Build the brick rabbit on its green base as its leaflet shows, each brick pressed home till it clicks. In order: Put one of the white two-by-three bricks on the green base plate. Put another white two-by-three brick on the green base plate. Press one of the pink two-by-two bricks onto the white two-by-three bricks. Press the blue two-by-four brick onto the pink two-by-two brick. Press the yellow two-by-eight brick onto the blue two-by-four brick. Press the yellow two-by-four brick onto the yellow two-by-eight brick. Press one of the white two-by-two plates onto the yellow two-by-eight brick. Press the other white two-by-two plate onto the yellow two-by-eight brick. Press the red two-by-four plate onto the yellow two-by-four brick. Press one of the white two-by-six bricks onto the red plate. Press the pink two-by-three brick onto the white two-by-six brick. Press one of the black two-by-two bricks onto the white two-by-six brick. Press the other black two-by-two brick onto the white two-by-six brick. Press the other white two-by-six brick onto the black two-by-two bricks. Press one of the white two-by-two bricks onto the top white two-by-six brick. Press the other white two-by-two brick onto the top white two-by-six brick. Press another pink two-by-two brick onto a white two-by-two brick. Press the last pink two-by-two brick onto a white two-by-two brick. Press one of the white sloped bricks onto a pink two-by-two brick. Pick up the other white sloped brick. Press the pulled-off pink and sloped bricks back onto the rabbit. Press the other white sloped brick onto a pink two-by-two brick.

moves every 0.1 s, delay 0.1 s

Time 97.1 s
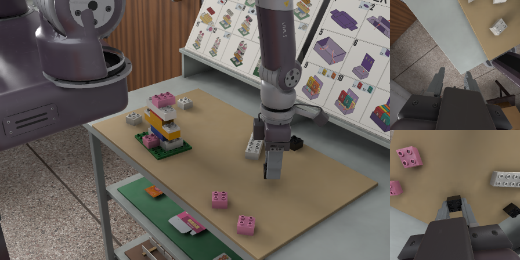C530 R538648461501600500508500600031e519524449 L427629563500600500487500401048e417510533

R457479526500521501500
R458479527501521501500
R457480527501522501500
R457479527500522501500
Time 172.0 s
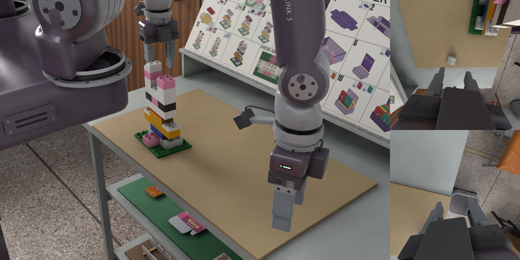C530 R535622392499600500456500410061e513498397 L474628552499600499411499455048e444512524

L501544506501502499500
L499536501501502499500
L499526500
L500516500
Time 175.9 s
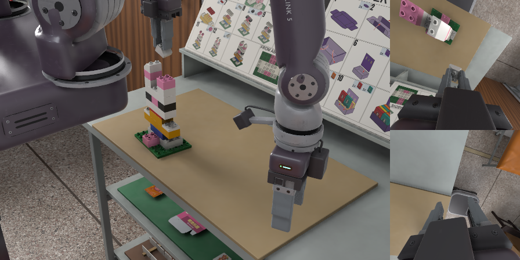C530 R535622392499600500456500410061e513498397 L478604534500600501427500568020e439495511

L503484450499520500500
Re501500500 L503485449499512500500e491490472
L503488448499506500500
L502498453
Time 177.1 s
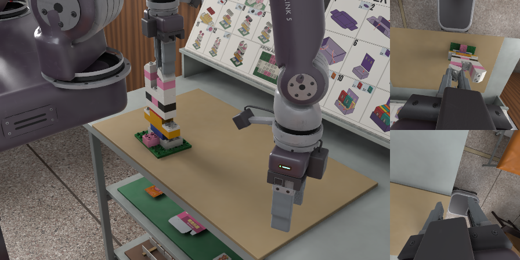C530 R535622392499600500456500410061e514498397 L481605499500600500447500585019e441492492

hold
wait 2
L505500504500499500500
L513499508500497499500
L525505514500489496500
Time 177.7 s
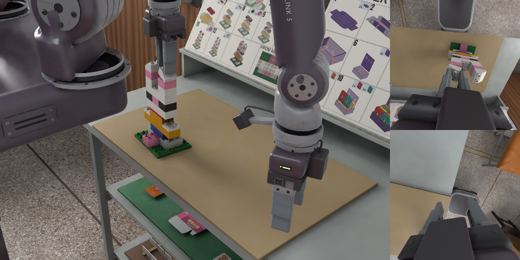C530 R535622392499600500456500410061e514498397 L483605499500600500446500584019e441492492

L535514519500481493500
L540524523500476492500
L540534524500474492500
L537540524499473493500
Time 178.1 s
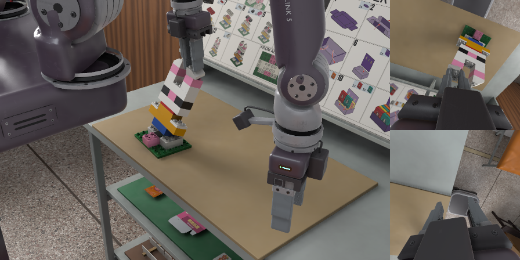C530 R535622392499600500456500410061e514498397 L500608507511599500425509566018e448498496

L535541523498473493500
L539533521497473490500
L527527514497479491500
L511514506
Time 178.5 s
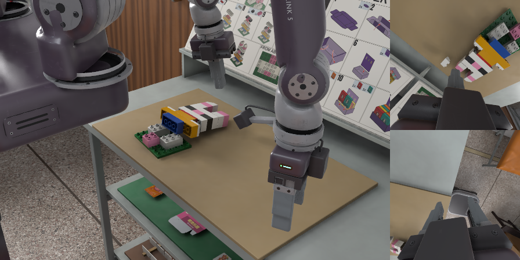C530 R535622392499600500456500410061e513498397 L515625516520598501407519533000e459514502

hold
hold
L498499500500500500500
hold
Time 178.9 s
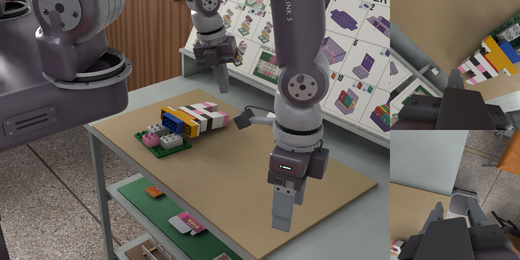C530 R535622392499600500456500410061e513498397 L516627517523597502407522528000e460518503

hold
hold
hold
L498500502498494500540
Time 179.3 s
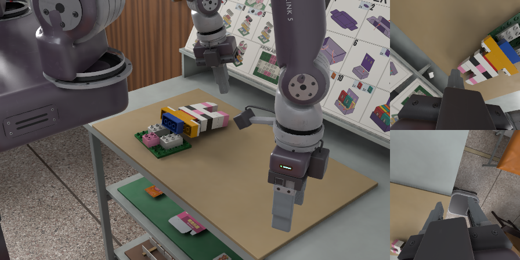C530 R535622392499600500456500410061e513498397 L517627517523597502406521528000e460518503

L497502504497487501540
L496503506496480502535
L495504507494475502500
L494504508494472503500
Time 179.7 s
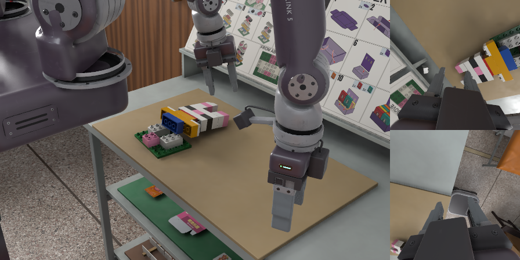C530 R535622392499600500456500410061e513498397 L516628519520598502402520506047e461518504

L494504509494471503500
L494505509494470503500
L494504509495470503500
L494505508495470503500
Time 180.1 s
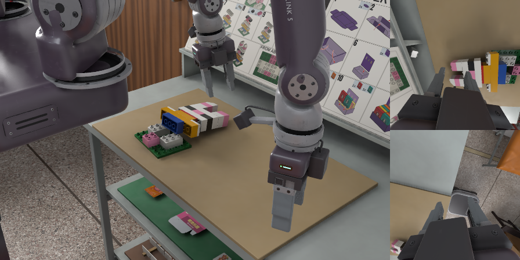C530 R535622392499600500456500410061e513498397 L514630523516599500409515462047e462520507

L494504509495470502500
L494504509496470503500
L495504509496470503500
L495505508497470503500
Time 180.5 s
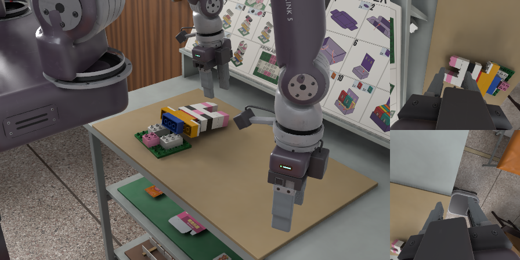C530 R535622392499600500456500410061e513498397 L512632526511599500433507426047e462522509

L494505508497470503500
L494505509497469503500
L494504509497469503500
L494505508498470503500
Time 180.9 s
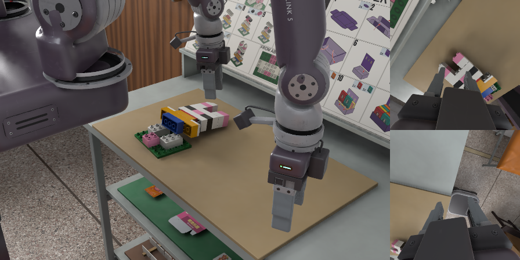C530 R535622392499600500456500410061e513498397 L510635530507600499472501404047e463525512

L495505508498470503500
L494505508498469503500
L494504509499469504500
L494505508499470504500
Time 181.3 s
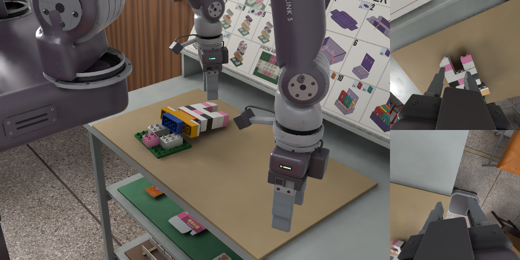C530 R535622392499600500456500410061e513498397 L508637533502600498518498402047e464527514

L495506507499470503500
L495505507500473503500
L495505506500477503500
L496506506500485501500
